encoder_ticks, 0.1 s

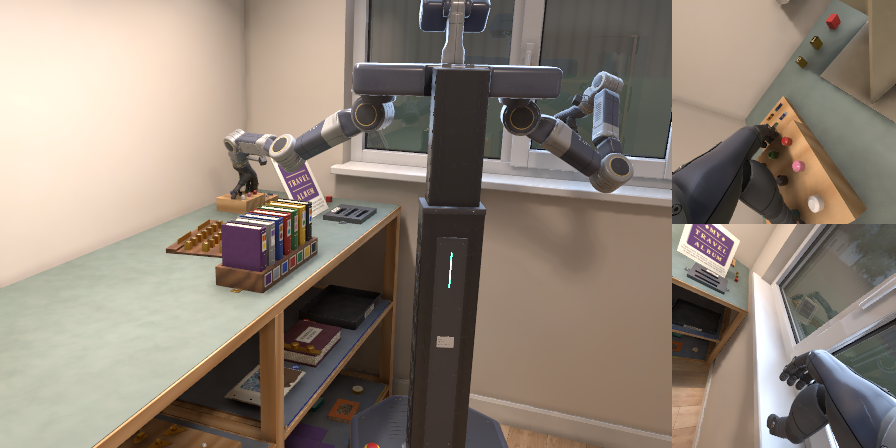R joints 99 63 -43 107 99 -104 -37, 324 -416 290, 14 0 -99, 78 62 11, 50, tips 15 14 124, 21 79 125, 4 79 125, -13 80 122, -27 82 109. L joints 67 65 -49 31 70 -64 -77, 499 657 49, 1 25 -97, -93 36 9, 96, tips 11 16 120, 21 -116 117, 4 -116 120, -12 -116 115, -28 -110 98. Torso joints 631. Base. Camera -1736 271 590, 96 2 -28, 3 -100 2
3176,2765,1564,3261,3178,861,1628,50,15,14,124,21,79,125,4,79,125,-13,80,122,-27,82,109,2810,2788,1496,2402,2842,1319,1169,96,11,16,120,21,-116,117,4,-116,120,-12,-116,115,-28,-110,98,631,0,0,2048

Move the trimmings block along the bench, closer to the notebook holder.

3175,2766,1565,3263,3179,861,1631,50,15,14,124,21,80,125,4,79,125,-13,80,122,-27,82,109,2833,2758,1509,2422,2854,1338,1136,96,14,20,119,21,-119,115,4,-119,117,-12,-119,113,-28,-114,95,631,0,0,2048
